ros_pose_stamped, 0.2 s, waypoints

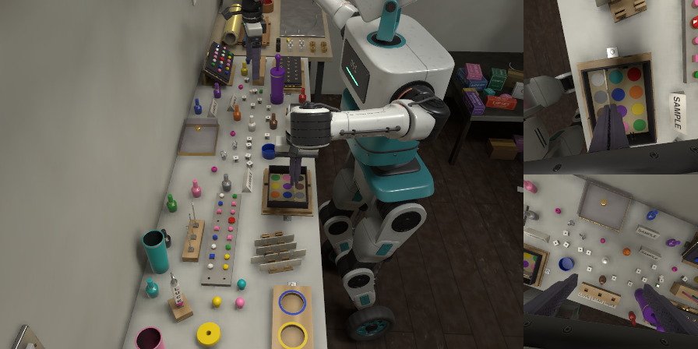R 379 -340 262, 0 0 -100, 0 -100 0, 128. L 307 43 55, 0 0 -100, 98 -21 0, 1. Base. Camera 578 1018 1029, -12 -72 -69, -99 17 0
right_pose: {position: {x: 0.3789, y: -0.3399, z: 0.2618}, orientation: {x: -1.000, y: 0.000, z: 0.000, w: 0.000}}
right_gripper: {position: 0.1280}
left_pose: {position: {x: 0.3070, y: 0.0427, z: 0.0550}, orientation: {x: 0.777, y: 0.630, z: -0.002, w: 0.000}}
left_gripper: {position: 0.0011}
base: {forward: 0.0000, left: 0.0000, turn_left: 0.000}

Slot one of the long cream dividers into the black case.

left_pose: {position: {x: 0.3070, y: 0.0427, z: 0.0521}, orientation: {x: 0.777, y: 0.630, z: -0.002, w: 0.000}}
left_gripper: {position: 0.0004}
